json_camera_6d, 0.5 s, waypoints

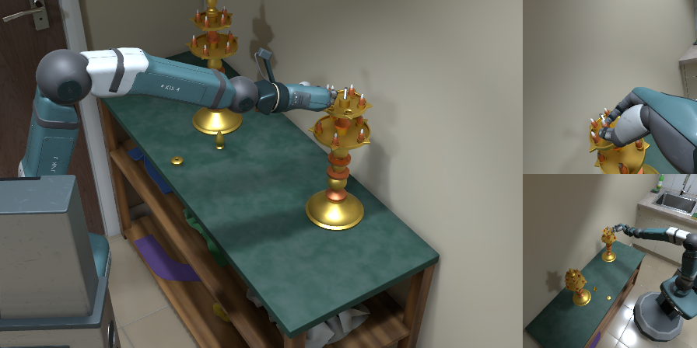R 147 -186 1571, 42 -21 88, 88 31 -35, 0, tips 15 36 124, 16 58 125, 7 45 63. Base. Camera 1253, 0 -76 -65
{"arm": {"position": [0.147, -0.186, 1.571], "rotation": [0.193, -0.928, -0.319, 0.885, 0.306, -0.352], "gripper": 0.000, "thumb": [0.015, 0.036, 0.124], "index": [0.016, 0.058, 0.125], "middle": [0.007, 0.045, 0.063]}, "base": [0.000, 0.000, 0.000]}

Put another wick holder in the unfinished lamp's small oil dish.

{"arm": {"position": [0.154, -0.170, 1.572], "rotation": [0.200, -0.925, -0.322, 0.876, 0.316, -0.364], "gripper": 0.000, "thumb": [0.017, 0.051, 0.118], "index": [0.018, 0.043, 0.119], "middle": [0.007, 0.045, 0.062]}, "base": [0.000, 0.000, 0.000]}
